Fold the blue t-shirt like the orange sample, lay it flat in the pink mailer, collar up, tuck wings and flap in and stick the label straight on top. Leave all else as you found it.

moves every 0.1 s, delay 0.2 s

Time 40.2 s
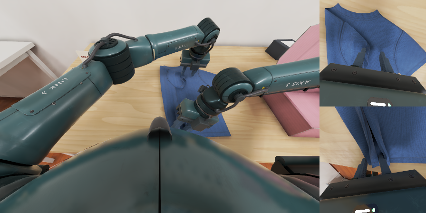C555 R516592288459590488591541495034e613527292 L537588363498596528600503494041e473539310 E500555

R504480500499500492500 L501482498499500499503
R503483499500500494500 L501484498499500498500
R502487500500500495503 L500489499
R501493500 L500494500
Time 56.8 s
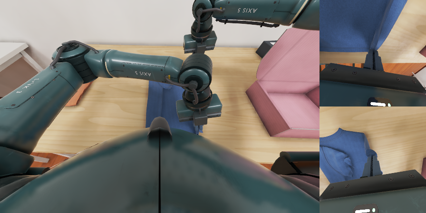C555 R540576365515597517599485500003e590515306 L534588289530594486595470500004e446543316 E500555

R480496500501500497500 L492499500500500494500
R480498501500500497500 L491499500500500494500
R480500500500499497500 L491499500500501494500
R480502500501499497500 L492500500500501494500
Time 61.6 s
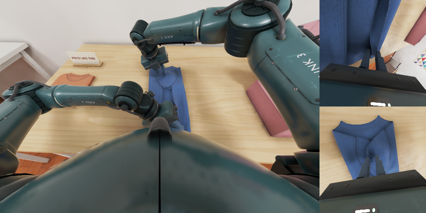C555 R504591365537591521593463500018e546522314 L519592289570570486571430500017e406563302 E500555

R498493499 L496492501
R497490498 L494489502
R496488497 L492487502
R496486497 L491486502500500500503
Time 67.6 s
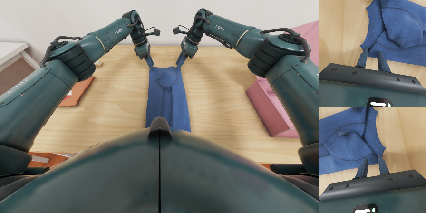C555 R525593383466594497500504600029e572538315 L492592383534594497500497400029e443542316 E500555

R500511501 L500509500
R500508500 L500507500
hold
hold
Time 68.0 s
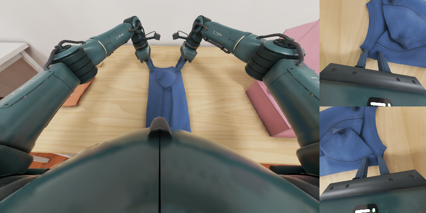C555 R525598383466594497501503600029e572541315 L492595383535594497500497400029e443545316 E500555

R500501501
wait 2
R500502500 L499504499
R500503499500500500497 L499504498499500501497
R500502498500500500497 L500504497
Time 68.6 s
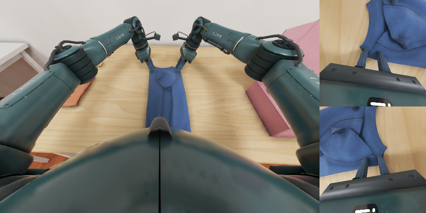C555 R525598383466594497501503600029e572541315 L492596383535594497500497400029e443545316 E500555

R500502498500500500494 L500504497500500500492
R500502498 L499504498
R500502498500500500496 L499503498499500500497
L500503498
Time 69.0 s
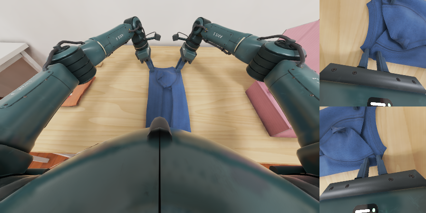C555 R525598382466594497500503600021e574541315 L492596383534594497500497400020e441545316 E500555

R501502498500500500494 L500503498500500500495
L500503498
R501502498499500500497 L500503498500500501496
R500502498 L500503498
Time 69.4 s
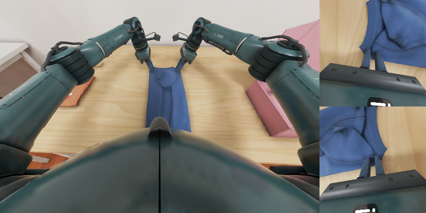C555 R525598381465594497500503600012e575541314 L492596382535594497499497400013e440545316 E500555

R500502498500500499497 L499503498499500500497
R501502498 L499503498
R501502498 L499503498
hold
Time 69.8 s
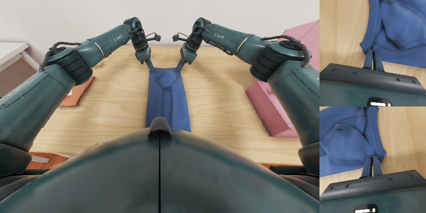C555 R525598381466594497500503600005e576541314 L492596381534594497499497400005e439546316 E500555

hold
R500502500499500500496
hold
hold
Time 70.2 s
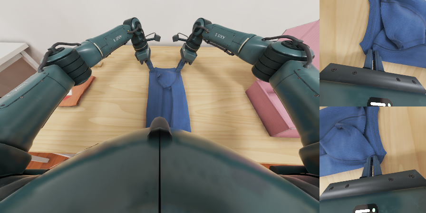C555 R525598380466594497500503600005e577541314 L492596380534594497499497400005e438546316 E500555

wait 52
R501500499 L500500499
R501496499501500500500 L500497499500500500500
R501491499 L499492498501500500500
R500486498501500500500 L500486498502500500500
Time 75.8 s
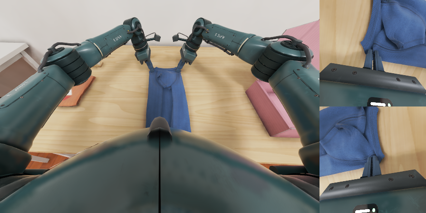C555 R525598380466594497500504600003e577541314 L492595380534594497499497400005e438546316 E500555

R500483496502500500500 L500482497502500500500
R500481495503500500500 L500481495503500500500
R500480494503500500500 L499481494504500500500
R500480493504500500500e515486494 L500480494504500500500
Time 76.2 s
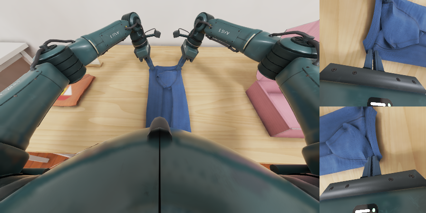C555 R525593379466594499500501600003e580538313 L492590379534594499499499400005e434544315 E500555

R500481492504500500500 L501480493504500500500
R500481491504500500500 L500481492504500500500
R500482490504500500500 L500482491504500500500
R501483490505500500500 L500484490504500500500
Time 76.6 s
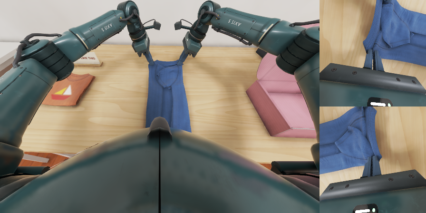C555 R525583376466594505500495600003e586532311 L492581376534594505499505400005e427540315 E500555

R500484490505500500500 L500484489505500500500
R500484488505500500500 L500484489505500500500
R500485487505500500500 L500485488504500500500
R500486486505500500500 L500486487504500500500
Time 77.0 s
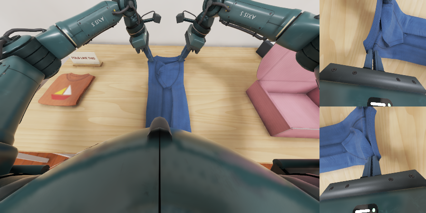C555 R525576371466593511500488599003e593528308 L492573371534593512500513401005e421538313 E500555

R500486486505500500500 L500486486505500500500
R500487485504500500500 L500487486505500500500
R500489486504500500500 L500489487504500500500
R500491488504500499500 L500491488503500500500
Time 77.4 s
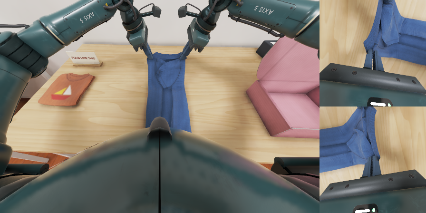C555 R525569366466592519501480598003e599525304 L492567366534592518500520402005e415536311 E500555

R500494491 L500493491503500500500
R500496494501500500500 L500495493
R500498497
hold
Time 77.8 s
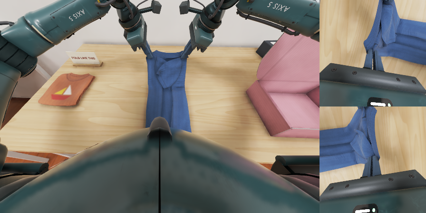C555 R525565360466591524500475597003e603523301 L492563361534591524500525403005e411534309 E500555

hold
hold
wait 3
R500500500501500500500 B494500500
B482500500
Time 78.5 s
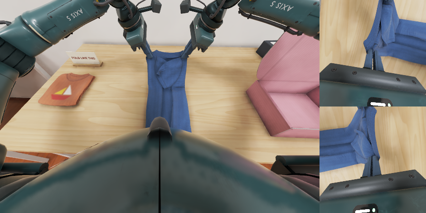C555 R525564359466591524501475597003e603523300 L492562360534591524500526403005e411534309 E500555

R501499498 B467500500
L500498498501500500500 B454501500
B446501500
B443500499
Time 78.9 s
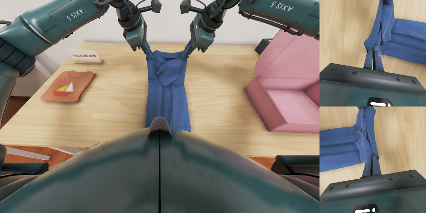C555 R525564359466591525501474597003e603523300 L492562360534591524500525403005e411534309 E500555

B444500499
B449500500
B459500500
B472500500
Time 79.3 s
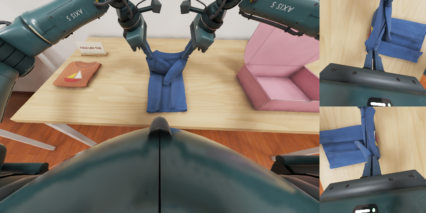C555 R525564359466591525501474596003e603523300 L492562360534591524500526403005e411534309 E500555

B487500500
hold
hold
B499500500
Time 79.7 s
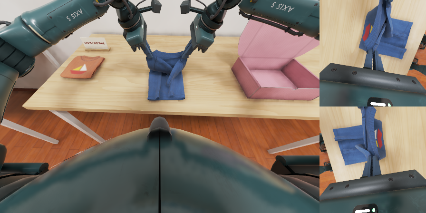C555 R525564359466591525501473596003e604523300 L492562360534591525500526404005e411534310 E500555

hold
hold
hold
hold
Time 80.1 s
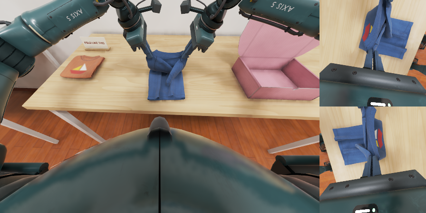C555 R525564359466591525501474596003e604523300 L492562360534591525500526403005e411534309 E500555

hold
hold
R500501498501500500500 L500501498501500500500
R500503495503500500500 L500503495502500500500
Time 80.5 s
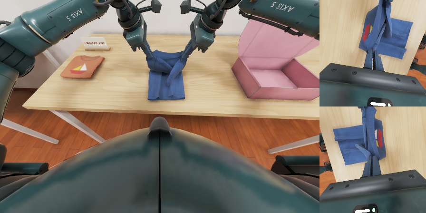C555 R525564359466591525501474596003e604523300 L492562360534591524500526403005e411534309 E500555

R500506493504500500500 L500505493504500500500
R500508491505500500500 L500507491505500500500
R500509489506500500500 L500509488506500500500
R500510488507500500500 L500511487507500500500
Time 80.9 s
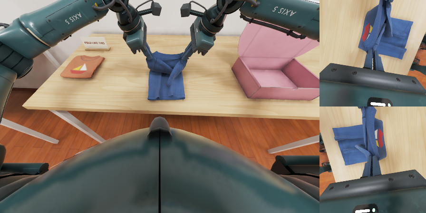C555 R525566358466590528501470595003e605524299 L492563358534590528500529404005e409535308 E500555

R500511488507500500500 L499511487507500500500
R500512488507500500500 L499511488507500500500
R500513488507500500500 L500512489507500500500
R499512489507500500500 L500512489507500501500
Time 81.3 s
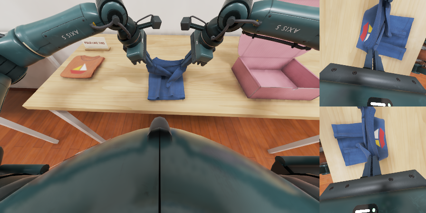C555 R525570352466586537500461592003e610526295 L492568352534586537500539408005e404537306 E500555

R500512490507500499500 L500512489507500501500
R500513491508500499500 L500512490507500500500
R500513492508500500500 L500513491508500500500
R500513492507500500500 L500513492508500500500
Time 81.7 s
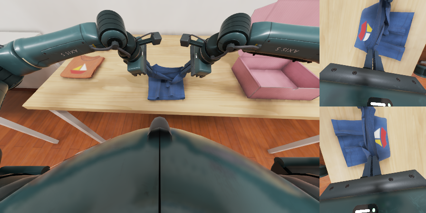C555 R525575347466582546500451587003e613528293 L492573347534582546500549413005e401540304 E500555

R500513492507500500500 L500514492507500500500
R501513492508500500500 L500514492507500500500
R501515492507500500500 L500515492507500500500
R500516493507500500500 L499516492507500501500
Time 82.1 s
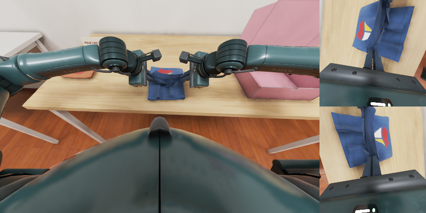C555 R525581344466576555500441581003e615533291 L492579344534576555500559419005e399544302 E500555

R500515495507501500500 L499515494507500501500
R500513495506501500500e501510499 L500513495506500500500
R500510496504500500500e501506499 L500511496504500500500
R500507498503500500500 L500507498503500500500
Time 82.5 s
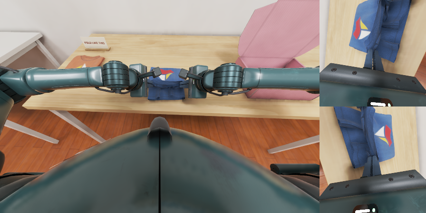C555 R525588340466569563500433574003e617539289 L491585340534570563500567426005e398550300 E500555

L500504499
R500501500
hold
hold
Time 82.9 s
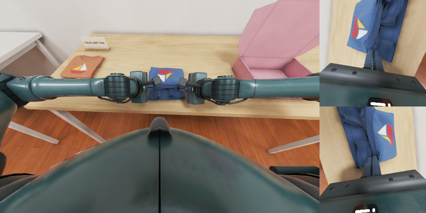C555 R525591339466566567501429571003e617541289 L492589339534566566500571429004e397553299 E500555

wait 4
R500500501500500500510 L500500501
R500499502500500500508 L500499502500500500507
R500498502 L500498502
R500498502500500500507 L500498502500500500512
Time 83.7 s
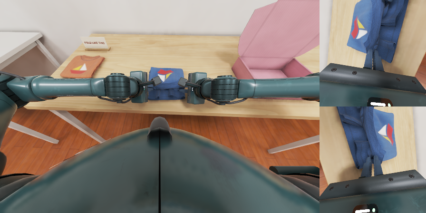C555 R525591339466566566501429571011e617541289 L491589340534567566500571429004e397553299 E500555

R500498501 L500498501
R500498501500500500509 L500497501500500500507
R500498500 L500497500
R501498500 L500498500
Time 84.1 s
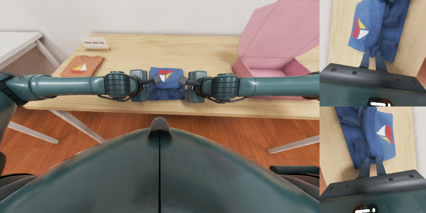C555 R525590340466566566500429571022e617540289 L491588340534567566500570429021e397552299 E500555

R501498498 L500498498
R501498495 L500498495
R501498492 L499498492
R502498491 L498498491
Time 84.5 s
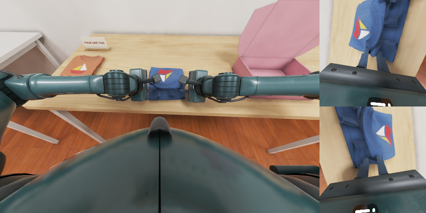C555 R525589340466566566500429571024e617540289 L491587340534567566500570429024e397552299 E500555

R503498491 L497498491
R503497491499500500503 L496497491
R504496492497500500503 L495496492497500500500
R505495493495500500500 L495495493495500500503
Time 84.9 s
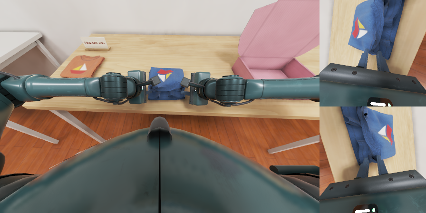C555 R526588336466567566501430571024e618540287 L490586336534567566500571429024e397552299 E500555

R506492493494500500500 L494492494494500500500
R508490494494500500500 L492490494493500500500e491486496
R510488495494500500500 L490487495493500500500e491484495
R511487495494499500503 L490486496494500500503e489485494
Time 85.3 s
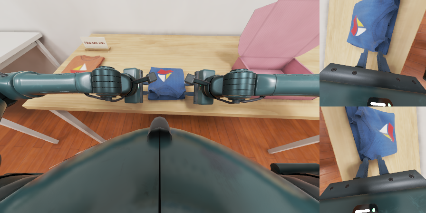C555 R528585333466571561501435576027e620537285 L488583333534572561500565424027e394549297 E500555

R509488496494499500500 L491488497495500500500e490488494
R507490498496500500500 L493490498496500500500e492492495
R504494499 L496494499
R502498500499500500500 L499498500499500500500
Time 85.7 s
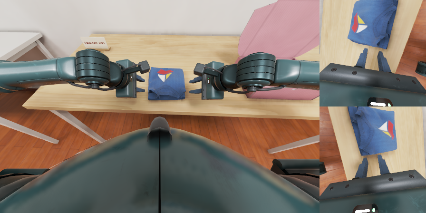C555 R533580331465576555500442581030e624533280 L484577331534576555500558419030e390543295 E500555

R500500500 L500500500
hold
hold
hold
B503498500
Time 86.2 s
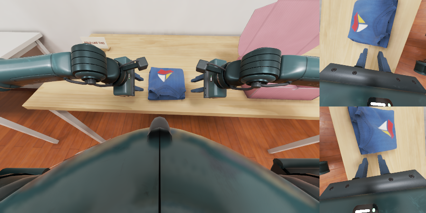C555 R533579331466577554500443582030e624532278 L483576331534577553500557418030e389542294 E500555

B511492500
B522484500
B532476500
B538472500
B539471500
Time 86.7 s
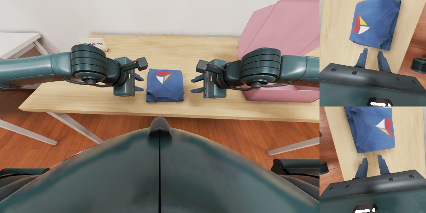C555 R534578331466577554500443582030e625532279 L483576331534577554500557418030e390542295 E500555

B535474500
B528479500
B519486500
hold
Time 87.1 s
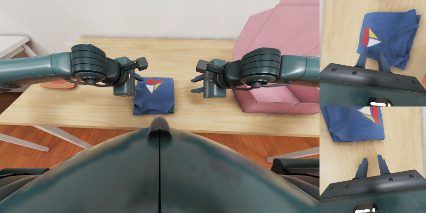C555 R533579330465577554500443582030e624532278 L483577331534577553500557418030e389542294 E500555

hold
hold
hold
hold
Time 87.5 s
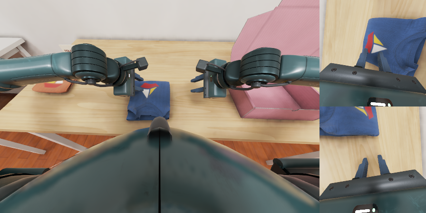C555 R533579331465577554500443582030e624532278 L483577331534577553500557418030e389542294 E500555

hold
R500499500499499500500 L500499498499498500500
R500498501498497500503 L500499496499497499500
R499496502498496499500 L500498494498496499500
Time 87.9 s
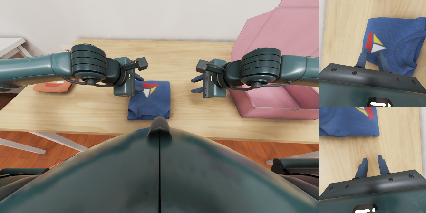C555 R533579331466577554500443582030e624532278 L483576331534577553500557418030e389542294 E500555

R499495503497494499500 L500497493497494499503
R499495503496493499500 L501496492496492498500
R499494503496492499503 L501496490496491498504
R497494504495490498500 L502496488495489498500
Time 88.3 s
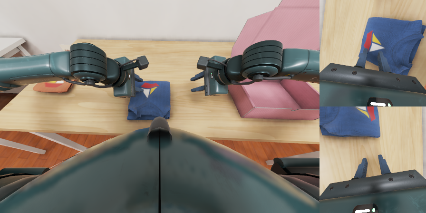C555 R533577331463579549494446584033e624531278 L483576328532578553506554416031e391541296 E500555

R497494505494489498500 L503496487494488498500
R497493505493489499500 L503497487494487498500
R497493505493488499504 L503496487494487497505
R496494506494488498500 L504496489494487497500
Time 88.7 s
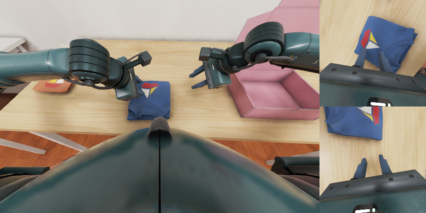C555 R532575333459583537481453586036e623529280 L483574323526582552521547414035e395540299 E500555

R496495506494488498500 L505498490494486498500
R496496505493488498500 L506498491493486498500
R496497505493488498505 L506498492493487497504
R495497505494488498500 L506499494494487497500
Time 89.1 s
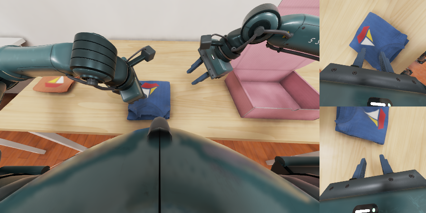C555 R531572336456587520464462585040e619528285 L485573318519585549541538417040e402539304 E500555

R494498506494488498500e485496516 L506500495494486497500e514495508
R494500506495486498500e483496517 L507500497495486497500e513488505
R493500507496484497500 L508500499496485497500e513486506
R490501508497483495500 L510501499496484496500e516491507
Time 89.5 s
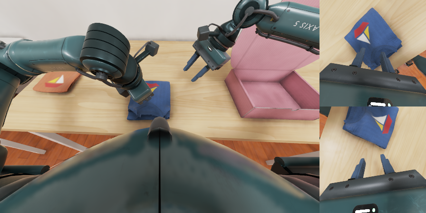C555 R529571338456590503448472581045e613527292 L488572315513589543559528424044e408538308 E500555

R486501510498483495500 L512501499497484496500e516491507
R482502510499482496500 L514501500497484496500e518485506
R482504510498482495500 L516502499497484496500
R480501510498482495500 L516501499497484496500
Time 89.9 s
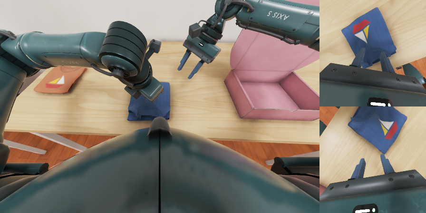C555 R524572342463592488427480566045e603526301 L492573315508591540577520439044e415534311 E500555

R479503509498482495500 L514503499497484496500e517495505
R480504508499482496500 L513503500497484496500e514488503
R482504506499483496500 L512502500497484496500e515490502
R485504504498483495500 L509503499497484496500
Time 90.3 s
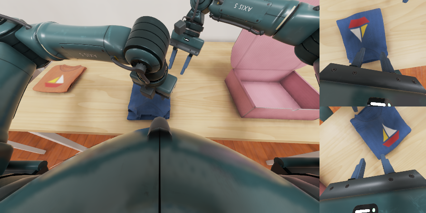C555 R515572346475594476411488543045e586525310 L499573314504593537590513459044e424529313 E500555

R487505502499484495500 L505504499497485496500
R489507501500487497500 L503506500498488496500
R492509500500490497500 L502508500499491497500
R494511500501493497500 L501511500499493498500
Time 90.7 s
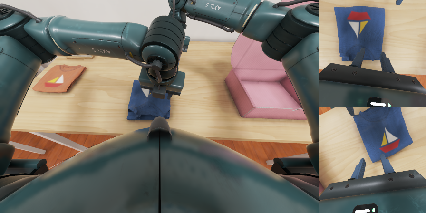C555 R508574348489594469402495519045e571526314 L503574314501594533598506482044e429528314 E500555

R494511499501494498500 L500511500499494498500
R496510499501495499500 L500510500500494499500
R497510498500495499500 L500509500500495499500
R498508498500496499500 L500507500500497499500
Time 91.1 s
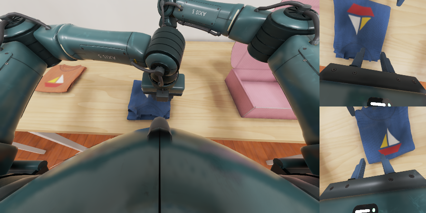C555 R505578348497595469400498506045e564527316 L503579314501595531600502494044e430531315 E500555

R498505499 L500505500500498499500
R499502500
hold
hold
